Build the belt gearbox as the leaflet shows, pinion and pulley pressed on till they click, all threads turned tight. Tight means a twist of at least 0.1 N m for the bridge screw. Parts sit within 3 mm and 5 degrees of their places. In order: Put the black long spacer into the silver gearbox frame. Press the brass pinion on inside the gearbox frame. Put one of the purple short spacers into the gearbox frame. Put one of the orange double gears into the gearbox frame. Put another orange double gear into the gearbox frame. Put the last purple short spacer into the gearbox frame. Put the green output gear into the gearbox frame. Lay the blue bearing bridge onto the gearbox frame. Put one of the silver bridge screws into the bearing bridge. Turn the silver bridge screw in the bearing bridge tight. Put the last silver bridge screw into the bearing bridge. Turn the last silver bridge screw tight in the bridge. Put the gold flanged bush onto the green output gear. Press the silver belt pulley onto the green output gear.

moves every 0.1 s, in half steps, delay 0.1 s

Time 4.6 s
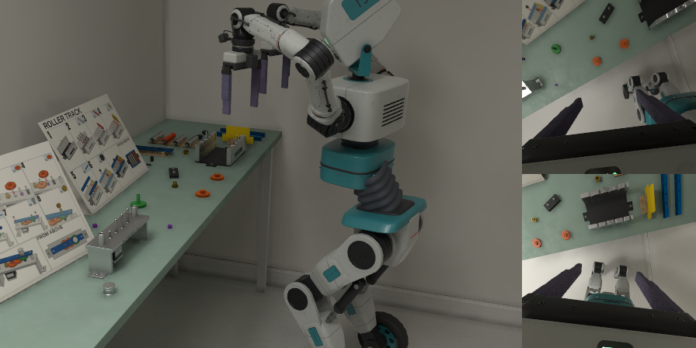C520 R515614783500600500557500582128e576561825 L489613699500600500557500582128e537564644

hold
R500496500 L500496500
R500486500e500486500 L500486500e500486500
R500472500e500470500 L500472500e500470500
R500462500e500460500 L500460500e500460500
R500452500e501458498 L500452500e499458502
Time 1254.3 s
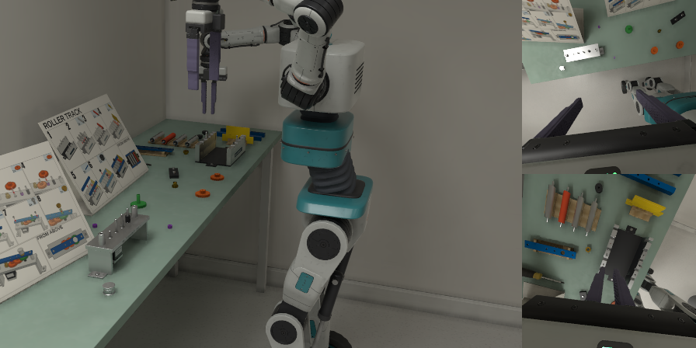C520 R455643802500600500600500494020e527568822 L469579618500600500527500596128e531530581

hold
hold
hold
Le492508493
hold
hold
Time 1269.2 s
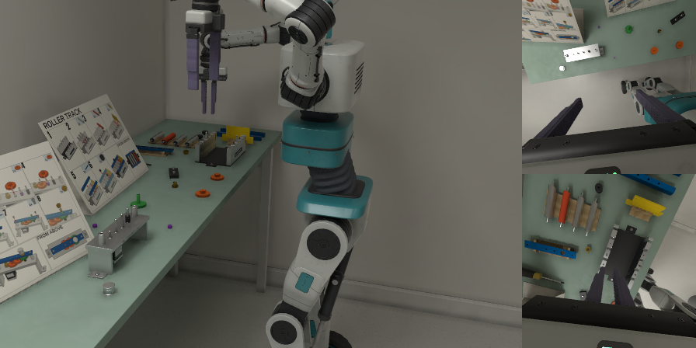C520 R455642802500600500600500494020e528568822 L468579618500600500527500596128e528534577

hold
hold
Le511486511
Le524472522
Le525472525
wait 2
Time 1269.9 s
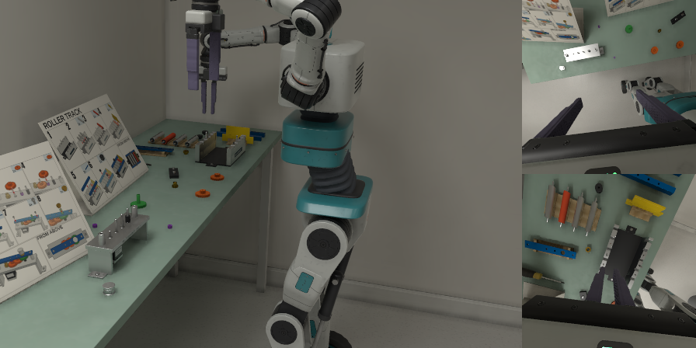C520 R455642802500600500600500494020e527568822 L469579618500600500527500596128e531530581

hold
hold
hold
Le496506494
hold
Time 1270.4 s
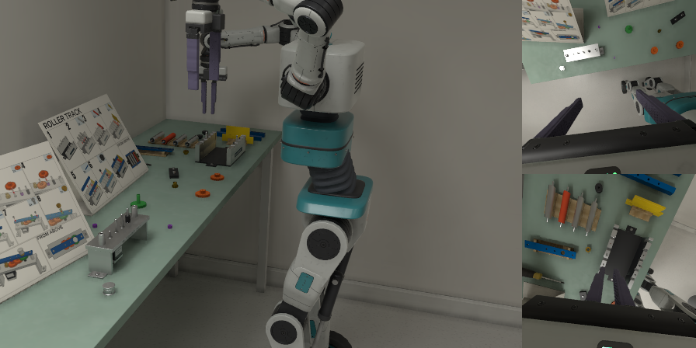C520 R455642802500600500600500494020e527568822 L469578618500600500527500596128e532530581

hold
hold
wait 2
Le494508493
hold
hold
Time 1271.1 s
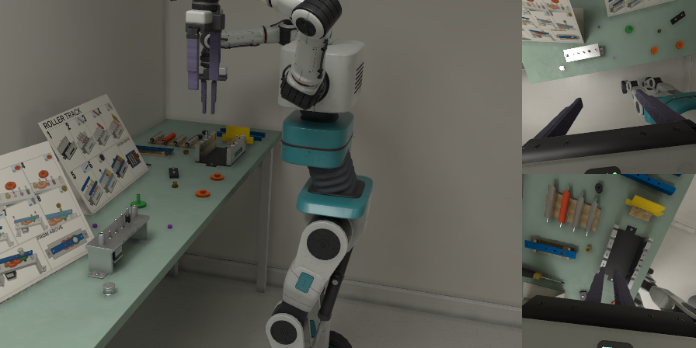C520 R455642802500600500600500494020e527568822 L469579618500600500527500596128e531531580

hold
hold
Le495506496
hold
hold
Le495504496
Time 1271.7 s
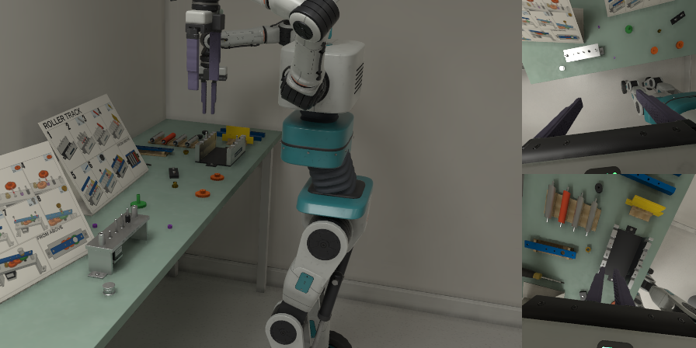C520 R455642802500600500600500494020e528569822 L468579618500600500527500596128e530532579

hold
hold
hold
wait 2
Le494506493
hold
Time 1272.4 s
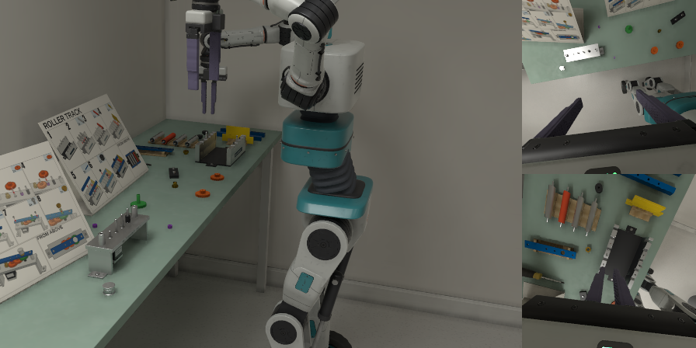C520 R455642802500600500600500494020e528568822 L468579618500600500527500596128e529533579

hold
hold
hold
hold
Le495506496
hold
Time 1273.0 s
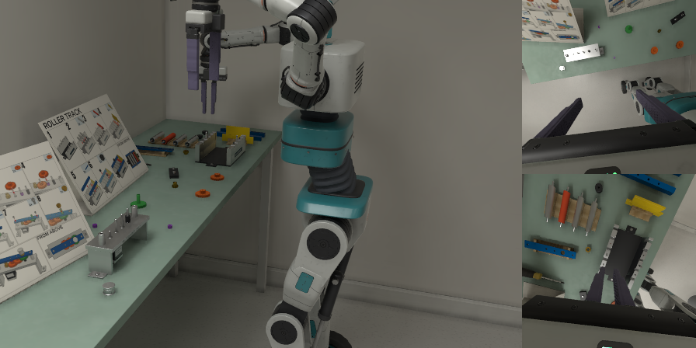C520 R455642802500600500600500494020e527568822 L469579618500600500527500596128e528533578

hold
hold
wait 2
Le516482515
Le528468528
Le523474524
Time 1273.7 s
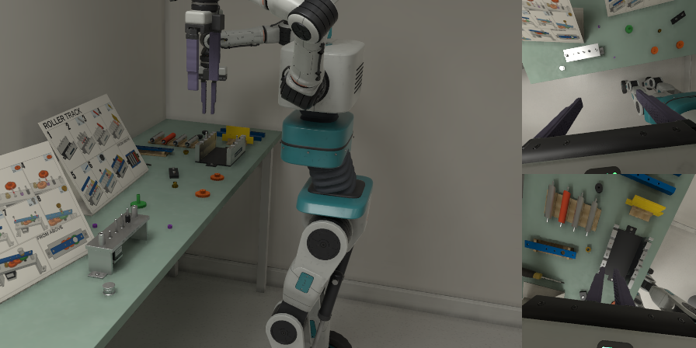C520 R455642802500600500600500494020e527568822 L468579617500600500527500596128e529533579

hold
hold
hold
hold
hold
hold
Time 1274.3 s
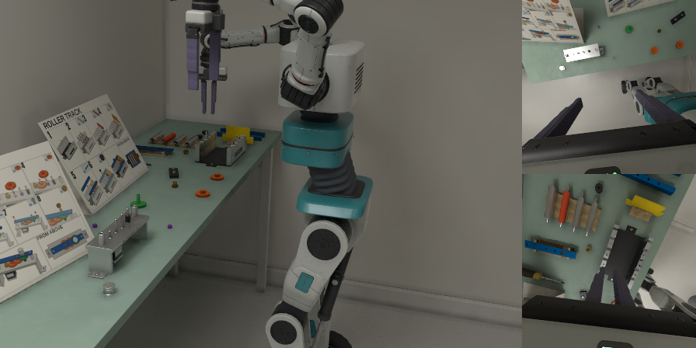C520 R455642802500600500600500494020e527568822 L469579618500600500527500596128e532529582

Le494506493
hold
hold
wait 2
Le495506496
hold
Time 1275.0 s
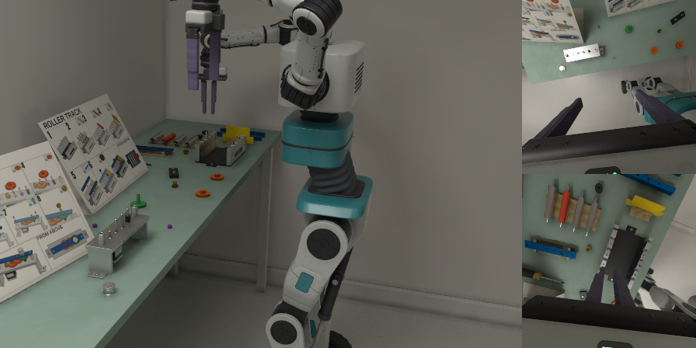C520 R455642802500600500600500494020e527568822 L468579618500600500527500596128e531530581

Le494508493
hold
hold
hold
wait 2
Le494506493
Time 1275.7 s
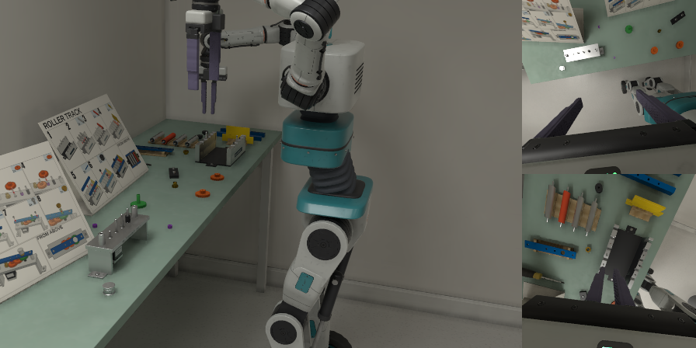C520 R455642802500600500600500494020e528568822 L469579618500600500527500596128e530532579

hold
hold
hold
hold
hold
Le493508495
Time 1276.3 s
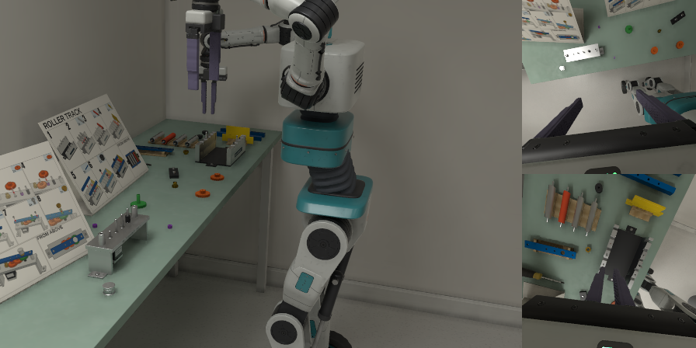C520 R455642802500600500600500494020e527568822 L468579618500600500527500596128e529532579

hold
hold
hold
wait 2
Le495506496
hold
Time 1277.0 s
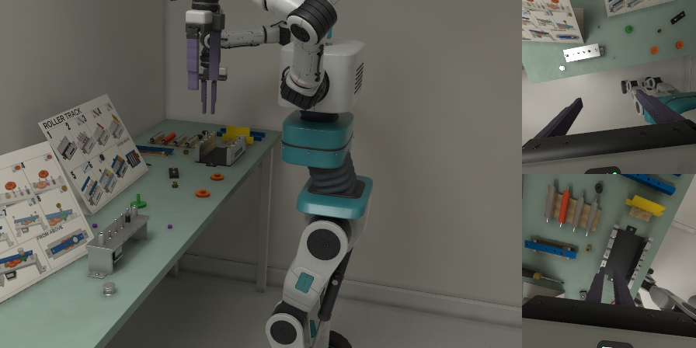C520 R455642802500600500600500494020e528568822 L468579618500600500527500596128e528533578

hold
hold
hold
Le513484511
Le525470525
Le523472524
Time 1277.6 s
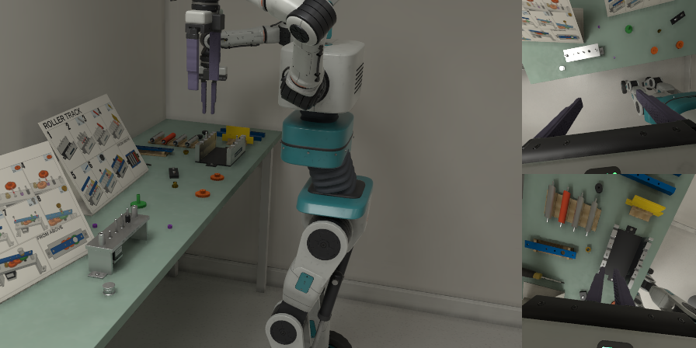C520 R455642802500600500600500494020e528568822 L468579617500600500527500596128e529533578

hold
hold
hold
hold
hold
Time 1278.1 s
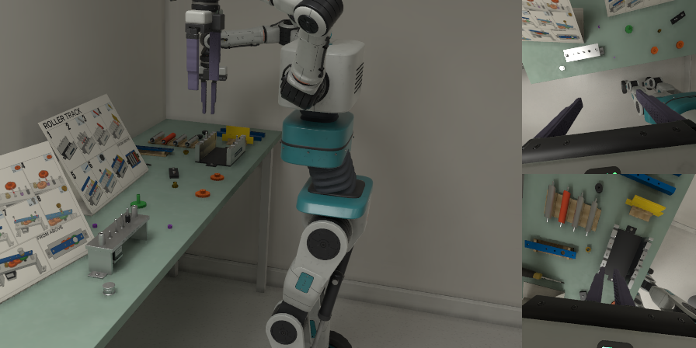C520 R455642802500600500600500494020e527568822 L468579618500600500527500596128e532529581

hold
Le496506494
hold
hold
hold
Le494508493
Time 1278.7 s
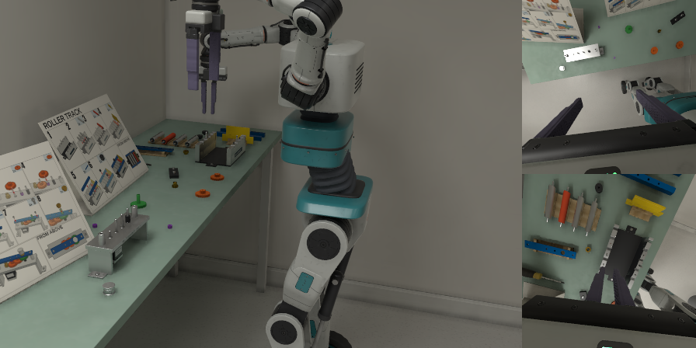C520 R455642802500600500600500494020e527568822 L468579617500600500527500596128e531530581

hold
hold
hold
hold
Le494506493
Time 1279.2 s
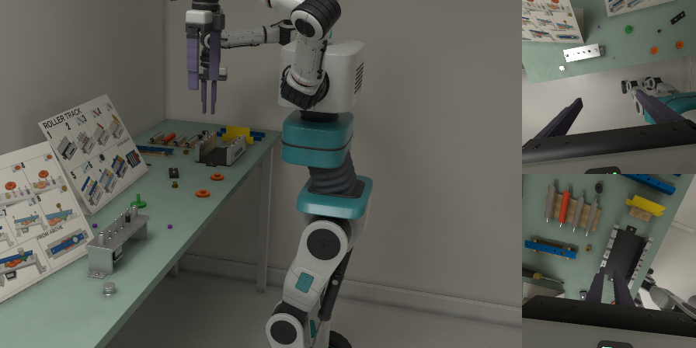C520 R455642802500600500600500494020e527568822 L469579618500600500527500596128e531531580

hold
Le494508493
hold
hold
hold
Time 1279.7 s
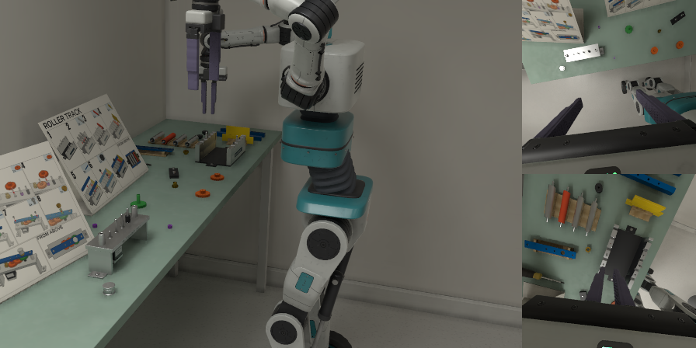C520 R455642802500600500600500494020e527568822 L468579618500600500527500596128e529533578

hold
hold
Le493506495
hold
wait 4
Le495506496
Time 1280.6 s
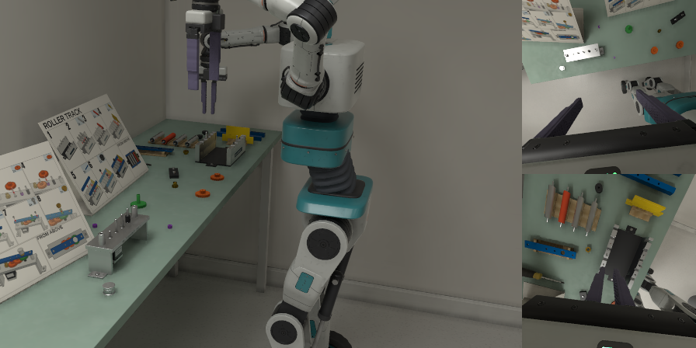C520 R455642802500600500600500494020e527568822 L469579618500600500527500596128e528533578

hold
hold
hold
hold
Le513486511
Le525472525
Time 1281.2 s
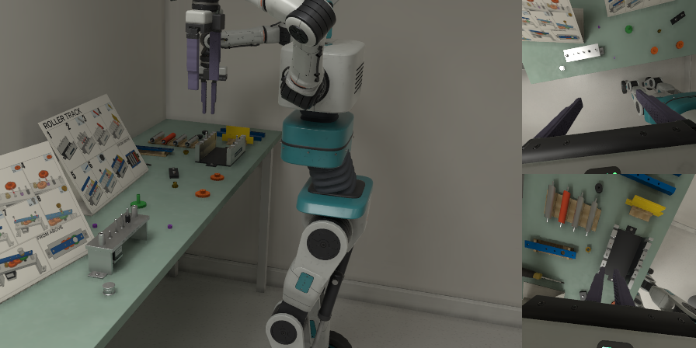C520 R455642802500600500600500494020e528568822 L468579618500600500527500596128e528534577

Le523472524
hold
hold
hold
hold
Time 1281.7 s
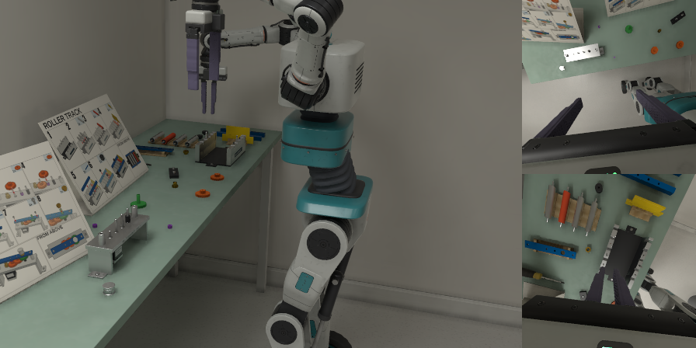C520 R455642802500600500600500494020e527568822 L468579617500600500527500596128e532529581

hold
hold
hold
Le494508493
hold
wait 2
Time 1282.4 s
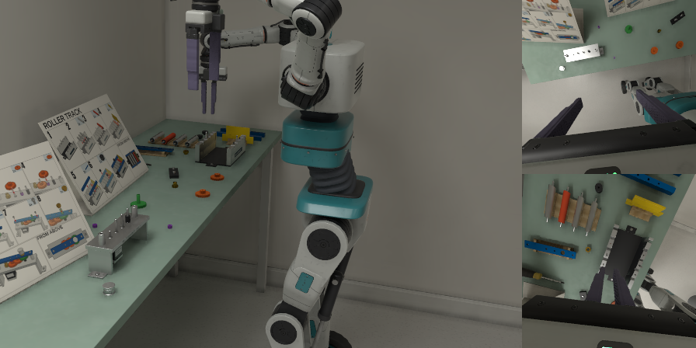C520 R455642802500600500600500494020e528568822 L468579618500600500527500596128e531530580

hold
hold
Le494506493
hold
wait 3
Le495506496
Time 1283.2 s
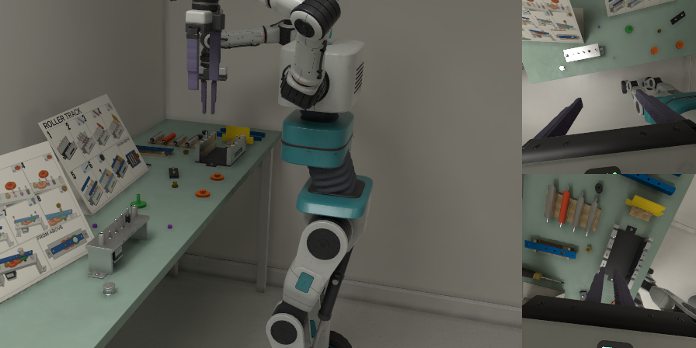C520 R455642802500600500600500494020e527568822 L469579618500600500527500596128e530531580

hold
Le493506495
hold
hold
hold
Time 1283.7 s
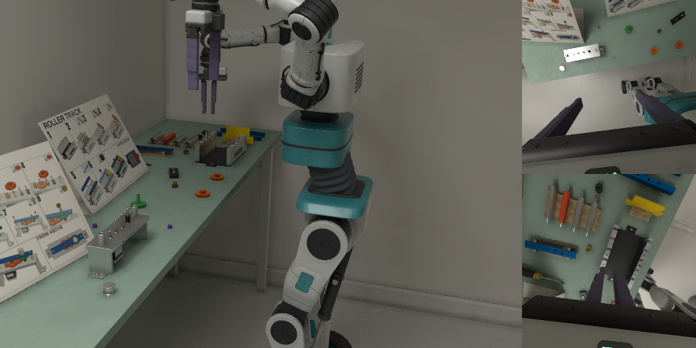C520 R455642802500600500600500494020e527568822 L468579618500600500527500596128e529533579

hold
Le495506496
hold
hold
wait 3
Le493506495
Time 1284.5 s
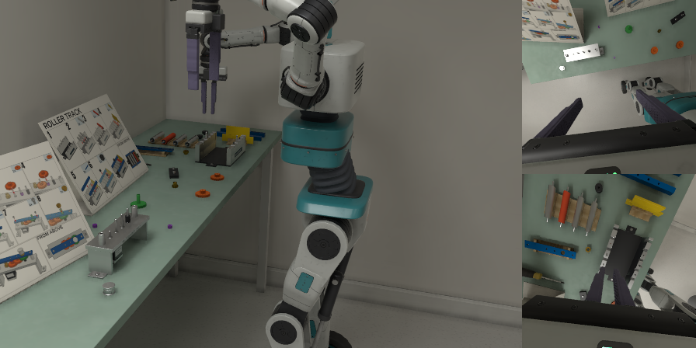C520 R455642802500600500600500494020e528568822 L469579618500600500527500596128e529533578

hold
hold
hold
hold
Le505494504
Le518480515
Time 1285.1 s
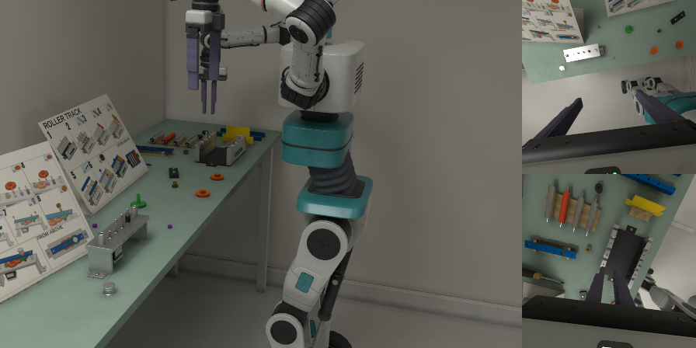C520 R455642802500600500600500494020e527568822 L469579618500600500527500596128e528534577

Le525472525
Le520478521
hold
hold
hold
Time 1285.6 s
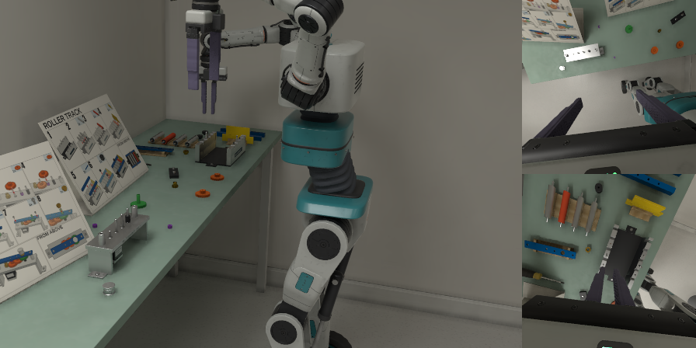C520 R455642802500600500600500494020e527568822 L469578618500600500527500596128e532529582

hold
Le496506494
hold
hold
hold
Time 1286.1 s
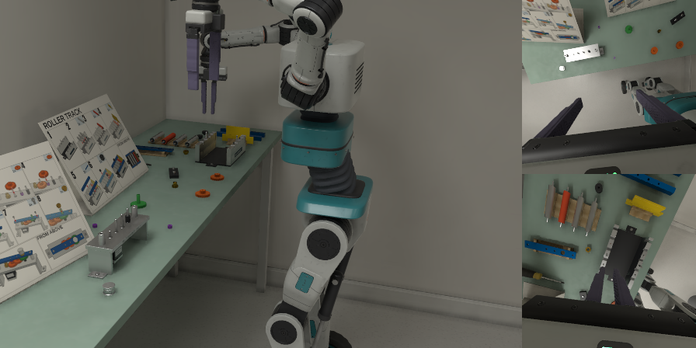C520 R455642802500600500600500494020e528568822 L468579618500600500527500596128e531530581

hold
Le495506496
hold
Le492508493
hold
hold
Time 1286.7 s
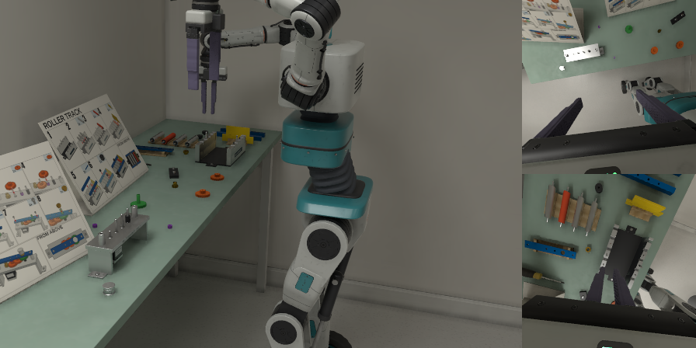C520 R455642802500600500600500494020e527568822 L469578618500600500527500596128e530531580

hold
hold
hold
Le494508493
hold
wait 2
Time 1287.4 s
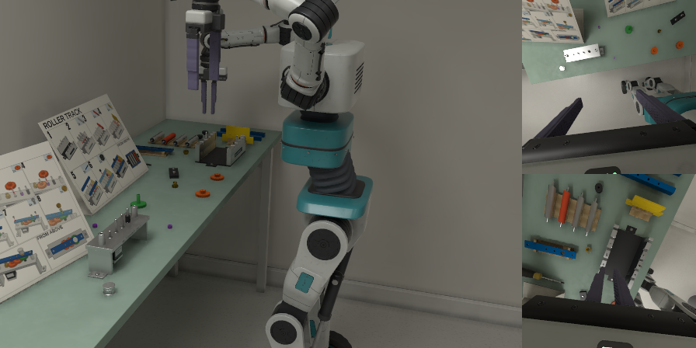C520 R455642802500600500600500494020e528568822 L468579618500600500527500596128e529533579

hold
hold
Le493506495
hold
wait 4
Le493506495
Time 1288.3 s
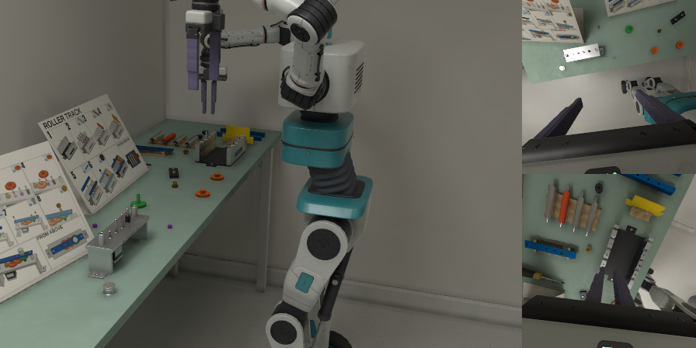C520 R455642802500600500600500494020e528568822 L469579618500600500527500596128e528533578

hold
hold
hold
hold
Le505494504
Le516480515
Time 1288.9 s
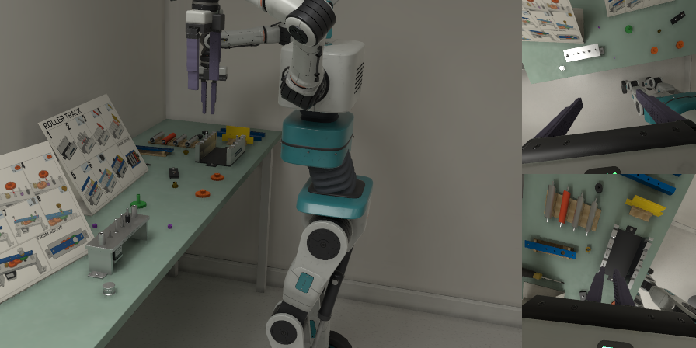C520 R455642802500600500600500494020e527568822 L469579618500600500527500596128e528534577

Le525472525
Le522478521
hold
hold
hold
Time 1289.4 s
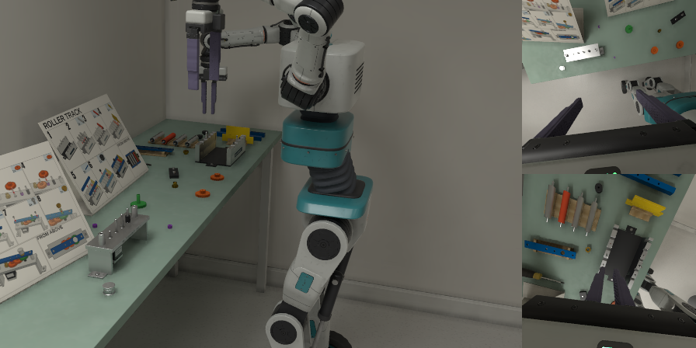C520 R455643802500600500600500494020e528568822 L469578618500600500527500596128e532529582

hold
hold
Le492508493
hold
hold
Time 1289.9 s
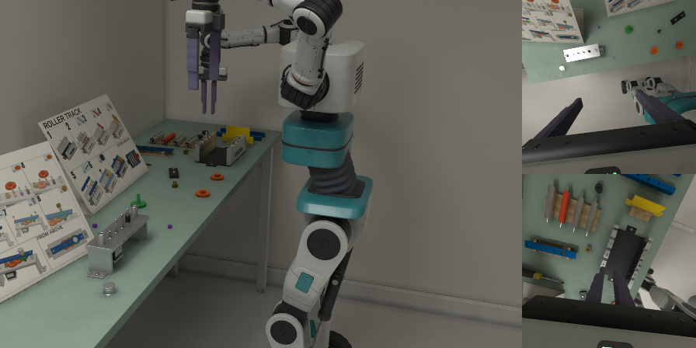C520 R455642802500600500600500494020e528568822 L468579618500600500527500596128e531530581

hold
hold
hold
Le496506494
hold
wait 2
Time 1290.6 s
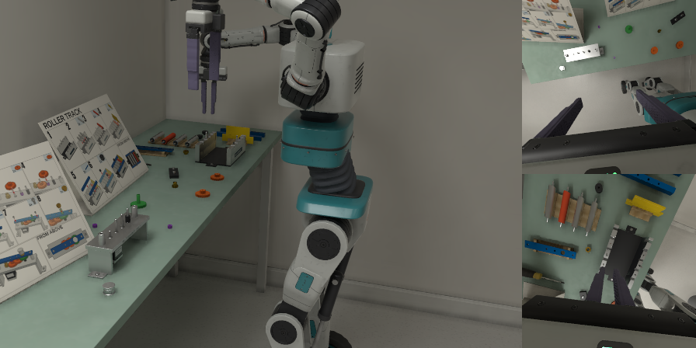C520 R455642802500600500600500494020e528568822 L469579618500600500527500596128e531531580

Le494508493
hold
hold
hold
hold
Le493506495
